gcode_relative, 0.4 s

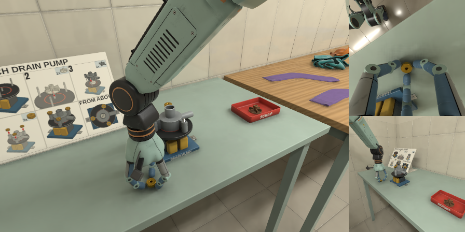R 313 356 19, 0 -1 -100, 61 80 -1, 33, tips 0 -24 147, 21 12 147, -21 12 146. Camera -51 311 422, 86 -6 -51, -10 -99 -5

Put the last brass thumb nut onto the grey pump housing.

G91 G1 X0.2 Y0.3 Z-2.2 A0.0 B0.0 C0.0 S18.7
M100 (thumb) 0.0 2.5 0.1
M100 (index) -3.2 -2.2 0.1
M100 (middle) 0.3 -0.4 0.4
